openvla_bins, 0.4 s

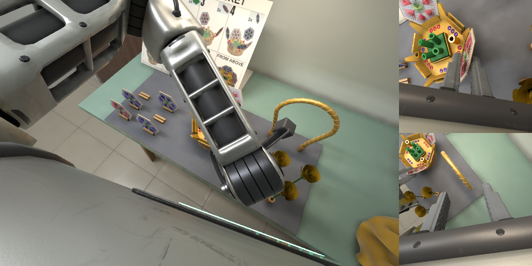R 332 -68 255, -28 3 96, 85 -45 26, 50. L 90 28 436, 11 -13 99, 46 89 7, 15. Base. Head 19 60. Camera 503, 0 -50 -87

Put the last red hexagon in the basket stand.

128 128 128 128 128 128 116 129 128 115 128 128 128 38 128 128 128 128 128
